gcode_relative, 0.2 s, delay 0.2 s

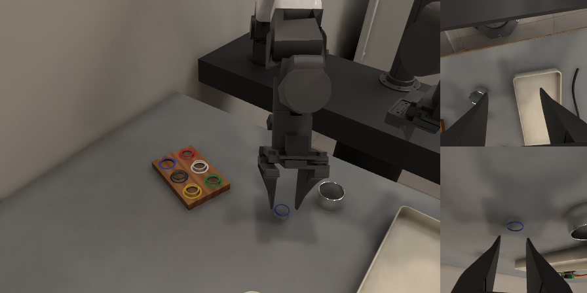R 418 -22 36, 45 35 -82, -61 79 0, 37. L 268 133 141, 4 -1 -100, 4 100 -1, 75. Camera 790 143 480, -60 -48 -64, -63 78 1

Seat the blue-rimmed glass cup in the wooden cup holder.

T1 G91 G1 X-2.0 Y-1.6 Z-9.5 A-0.8 B1.0 C0.0 S37.3
